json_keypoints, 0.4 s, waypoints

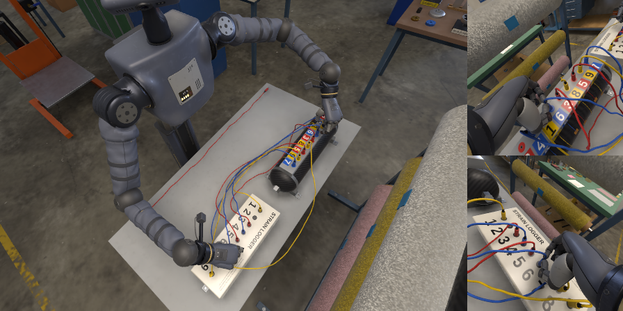R 505 -286 100, -12 23 -96, 88 47 0, 0, tips 18 35 106, 19 53 107, 6 43 73, -10 40 64, -22 39 58. L 519 278 196, -12 -23 -97, -88 47 0, 0, tips 18 -36 106, 19 -53 108, 6 -43 73, -10 -40 65, -21 -39 58. Base. Camera 661 -359 978, -38 37 -85, 78 63 -8
{"right": {"points": [520.4, -313.9, 215.6, 496.6, -290.8, 99.8, 514.3, -281.4, 99.8], "thumb": [17.5, 35.2, 105.8], "index": [19.0, 53.2, 107.5], "middle": [6.4, 43.1, 72.6], "ring": [-9.8, 40.3, 64.5], "little": [-21.6, 39.3, 58.2]}, "left": {"points": [533.1, 305.5, 311.8, 509.8, 282.4, 195.9, 527.4, 273.0, 196.0], "thumb": [18.0, -36.4, 106.0], "index": [19.4, -53.4, 107.7], "middle": [6.2, -43.2, 73.1], "ring": [-10.1, -40.1, 64.9], "little": [-21.2, -39.3, 58.0]}, "base": [0.0, 0.0, 0.000]}

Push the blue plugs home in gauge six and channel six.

{"right": {"points": [520.0, -312.6, 202.6, 496.0, -289.5, 86.9, 513.7, -280.2, 86.8], "thumb": [18.8, 43.4, 102.7], "index": [21.0, 46.3, 103.6], "middle": [6.4, 43.2, 68.4], "ring": [-9.8, 41.3, 60.9], "little": [-21.5, 40.3, 55.6]}, "left": {"points": [532.1, 304.6, 298.7, 508.6, 281.7, 182.8, 526.2, 272.2, 182.9], "thumb": [20.0, -53.8, 95.5], "index": [22.2, -37.5, 97.0], "middle": [6.2, -43.2, 68.8], "ring": [-10.0, -40.0, 60.6], "little": [-20.2, -40.3, 54.8]}}
